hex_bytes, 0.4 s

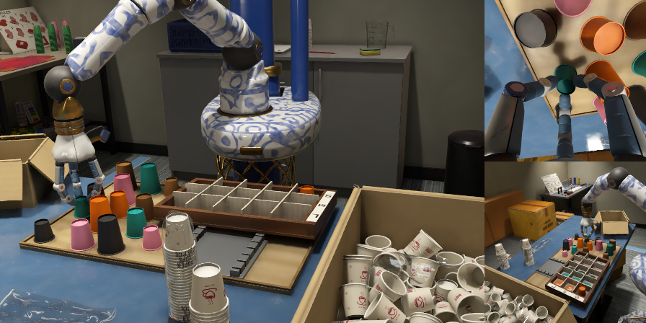R -378 476 1123, 0 100 0, 42 0 -91, 24, tips 0 -20 146, 19 11 147, -17 9 147. Base. Camera 546, -1 34 94, 100 4 0

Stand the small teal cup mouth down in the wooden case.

9F68BC4F37FB7F3913EED800800800800800800800800800800800800
